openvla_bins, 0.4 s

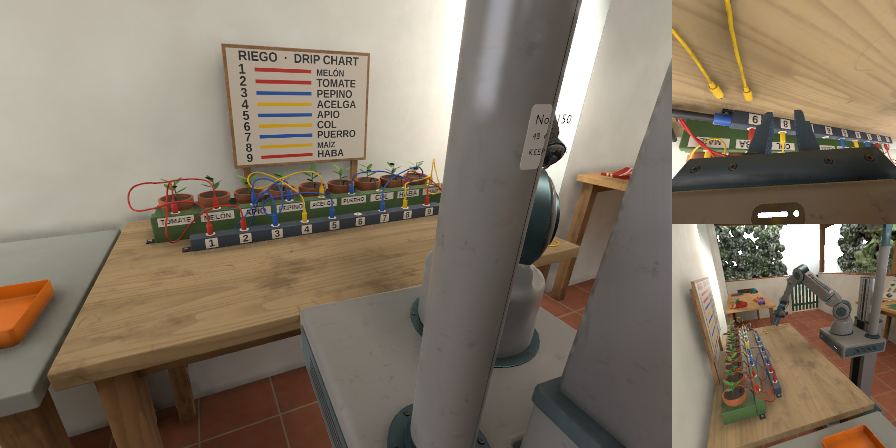R 387 -52 922, -55 59 59, -53 30 -79, 25. Base. Camera 367, 1 -93 -36

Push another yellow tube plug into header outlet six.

132 140 130 136 148 149 57 128 128 128
